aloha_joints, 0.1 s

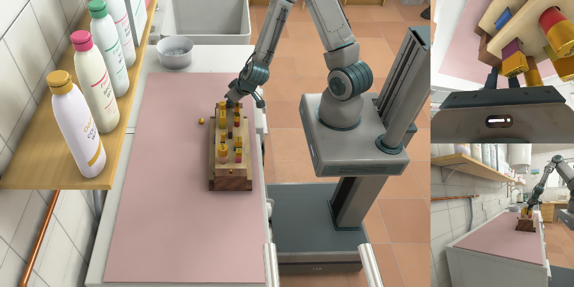R joints -122 -39 -115 141 -101 52 128, 454 -89 115, 36 -34 -87, 68 73 0, 21. Torso joints 583. Base. Camera 524 942 1038, -1 -66 -75, -100 2 -1
[-2.126, -0.675, -2.009, 2.465, -1.766, 0.912, 2.235, 0.19, 0.583, 0.000, 0.000, 0.000]

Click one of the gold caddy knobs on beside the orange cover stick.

[-2.126, -0.677, -2.010, 2.464, -1.767, 0.913, 2.235, 0.11, 0.583, 0.000, 0.000, 0.000]
